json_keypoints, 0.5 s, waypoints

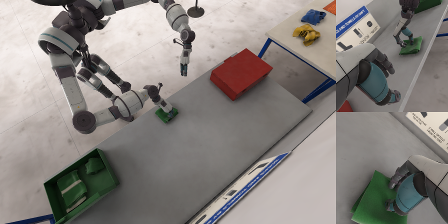R 717 -221 855, 0 0 -100, 92 -39 0, 30, tips 21 33 153, 30 83 154, 6 83 154. L 752 107 975, 5 -17 -98, -24 96 -17, 48, tips 21 -24 154, 30 -92 155, 6 -93 155. Base. Camera 966 -697 1988, -20 38 -90, 95 32 -7
{"right": {"points": [717.5, -220.8, 975.4, 693.9, -210.9, 855.6, 740.0, -230.4, 855.3], "thumb": [21.3, 32.8, 153.1], "index": [30.0, 83.1, 154.4], "middle": [6.0, 83.5, 154.3]}, "left": {"points": [746.2, 127.3, 1093.5, 743.6, 140.0, 969.4, 760.0, 74.6, 981.2], "thumb": [21.4, -23.7, 153.7], "index": [29.7, -92.3, 154.8], "middle": [6.3, -92.7, 154.7]}, "base": [0.0, 0.0, 0.000]}

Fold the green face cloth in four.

{"right": {"points": [706.8, -213.9, 974.7, 683.5, -203.2, 854.8, 729.6, -224.4, 854.6], "thumb": [21.1, 32.3, 153.6], "index": [29.1, 83.2, 154.4], "middle": [6.6, 83.4, 154.3]}, "left": {"points": [746.4, 127.3, 1093.4, 743.7, 140.1, 969.3, 760.2, 74.5, 981.2], "thumb": [21.4, -23.2, 153.6], "index": [29.8, -93.0, 154.9], "middle": [6.3, -92.8, 154.7]}}
